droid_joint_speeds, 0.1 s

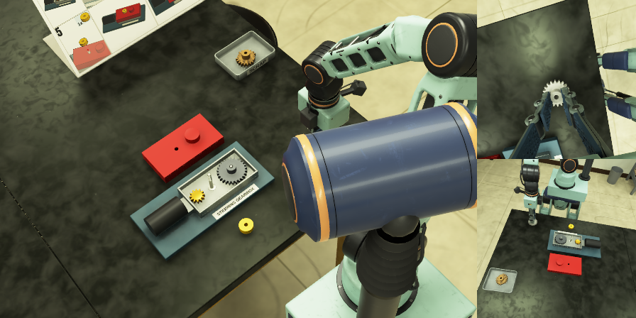R joints 79 28 64 130 -38 44 -81, 355 -144 54, 0 0 -100, -100 -4 0, 21. Torso joints 397. Base. Camera -291 432 1295, 49 -27 -83, -59 -80 -9

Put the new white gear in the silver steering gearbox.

[0.37, -0.30, 0.51, -0.14, 0.49, 0.33, -0.30, 1.00, 0.000, 0.000, 0.000, 0.00]
